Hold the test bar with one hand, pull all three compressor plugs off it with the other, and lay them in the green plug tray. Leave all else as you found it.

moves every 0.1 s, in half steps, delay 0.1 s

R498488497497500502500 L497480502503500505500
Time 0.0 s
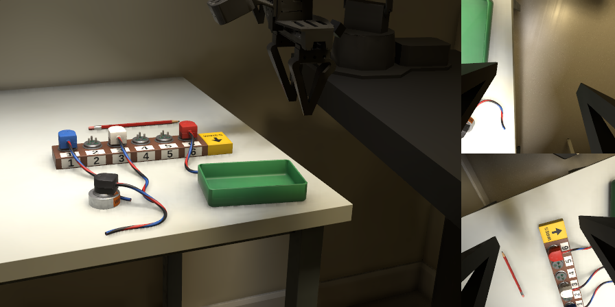C521 R521561552501600501523501403066 L527569470502600499522499403066

R479500490495498508500
R448518479494496513500
R417540468491494520500
R392554463489494524500
R382560458487494528500
R377562458488494529500
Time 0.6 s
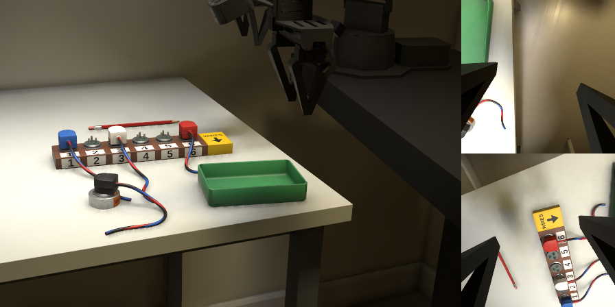C521 R514566549495600500526501403066 L527569470501600499522499403066

R376562457488494529500
R375562455488492529500
R379568457488492529500
R391576461490494525500
R413578469491496520500
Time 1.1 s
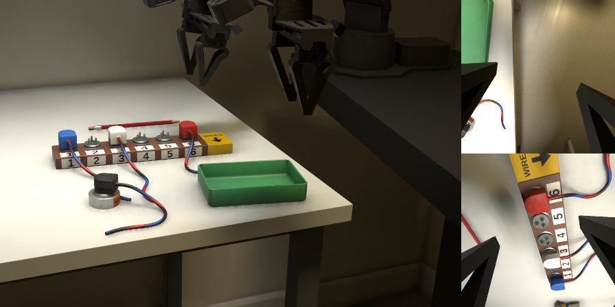C521 R489583542477597493530500405066 L527569470501600499522499403066

R436574475
R458552480
R473524484494500506500
R482500488
hold
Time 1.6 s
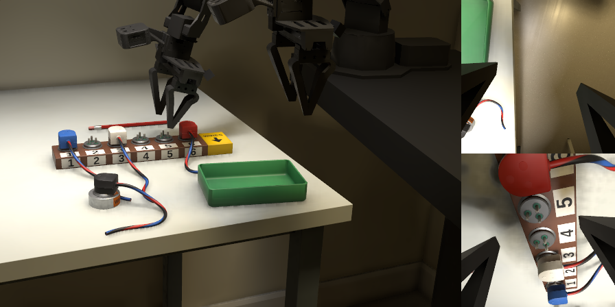C521 R479599538470595491532501405066 L527569470501600499522499403066

hold
R492492491495502503500
R497504492495504503500
R499512491493506504500
R500518488492508505500
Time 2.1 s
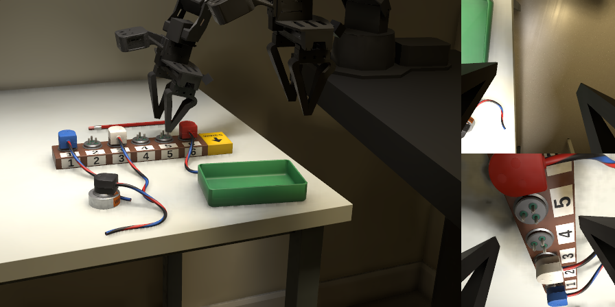C521 R478600538470595490531499405066 L527569470501600499522499403066

R496518483491506508500
R489514476491504508500
R481518479493502507500
R477528484
R474520486
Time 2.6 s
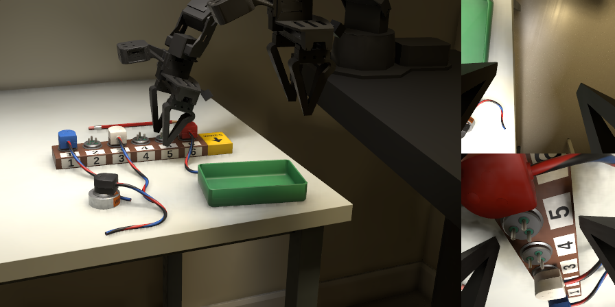C521 R478606536467593487527497404066 L527569470501600499522499403066

R477508491
hold
hold
R486484490496500505460 L497478502503502505478
R489484490496500505460 L499476503505510511500
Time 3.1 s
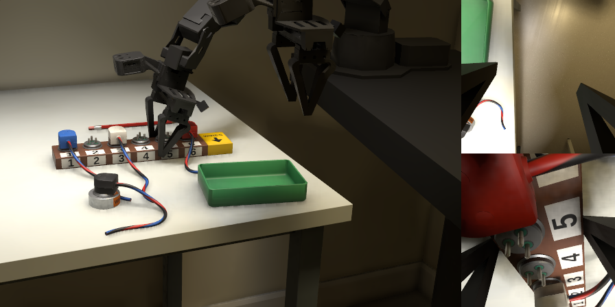C521 R476610536466593487526496404066 L527569470501600499522499403066

R490478495494500506460 L501476504506522517500
R495454508491504508490 L502476506508532523500
R506428524485506510490 L502474511511538528500
R519422545482510509490 L504480509510540530500
R524424556482512509500 L504484509510540530500
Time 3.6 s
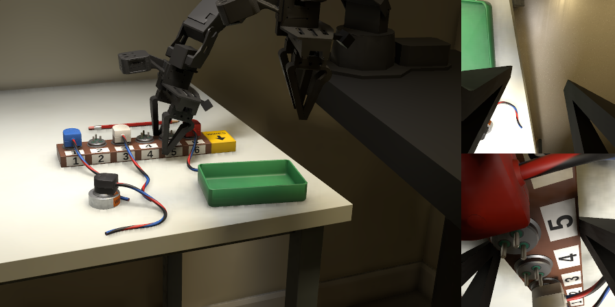C521 R477610537466593487527496404060 L528571470495600501507502400044

R525430557482512509500 L504486509510540530500
R529438555484508508500 L502486511511542528500
R527430549481506508500 L503486512511542528500
R520418542477504508500 L503488512511540528500
R507402529474504507500 L503488512511538528500
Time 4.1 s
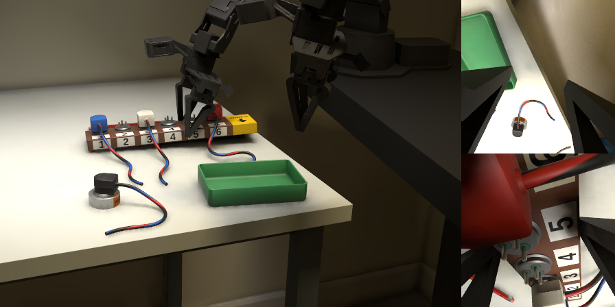C521 R488607552466593484519490402060 L529575472480597511474505404044

R495390518471502507500 L502488511511538528500
R488384510470502505500 L501486509511540528500
R486382507470502505500 L501486509511540528500
R486380504470502505500 L500486507513538527500
R487382502470502505500 L498488508513536527500
